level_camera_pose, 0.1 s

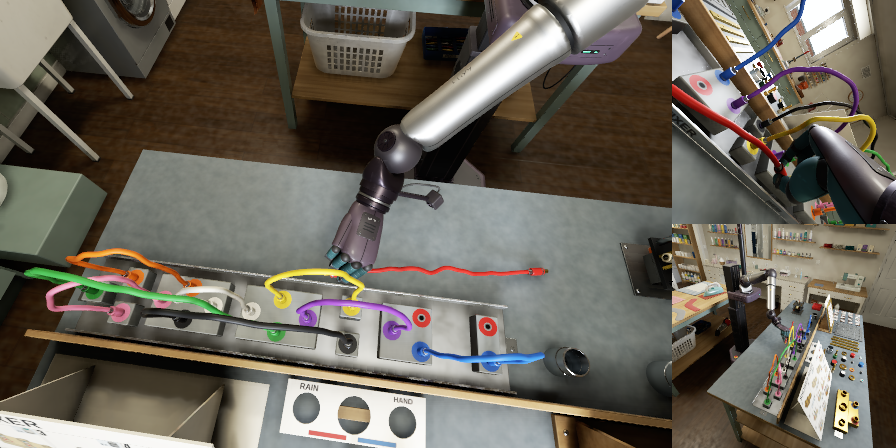R 15 550 156, -43 87 -23, -10 -30 -95, 2, tips 15 35 124, 16 59 125, 7 45 63, -10 43 56, -22 42 51. Base. Camera 1506, 1 91 42, 100 -1 0
R504637289457587477490470405002t500500500i500500500m500500500r500500500l500500500 B500500500

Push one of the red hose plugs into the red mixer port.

R508638287477590464496462408001t507534483i507465479l501499500
